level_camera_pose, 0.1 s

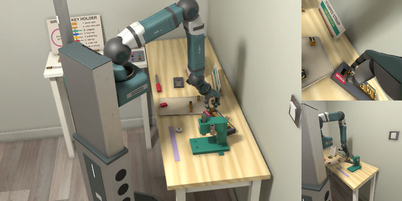R 227 1217 1638, -7 100 -4, 91 9 41, 8, tips 15 29 125, 15 62 126, 7 44 68. Base. Camera 1275, -4 57 82, 100 7 0
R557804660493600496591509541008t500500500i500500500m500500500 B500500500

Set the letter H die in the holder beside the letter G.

R557804659493600495591508542000t501505499i501494498
